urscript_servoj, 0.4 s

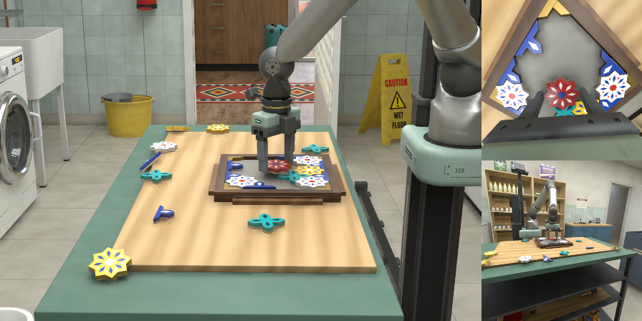R joints 42 36 -41 116 35 42 31, 157 -440 59, 0 1 -100, -70 71 1, 72. Torso joints 511. Camera 1588 -478 529, -95 -3 -31, -3 100 -1
servoj([0.7352, 0.6275, -0.7145, 2.0177, 0.6122, 0.7268, 0.5328])
rq_move(89)
set_torso([0.511])

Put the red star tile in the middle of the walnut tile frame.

servoj([0.7370, 0.6493, -0.7131, 2.0225, 0.6452, 0.7118, 0.5046])
rq_move(112)
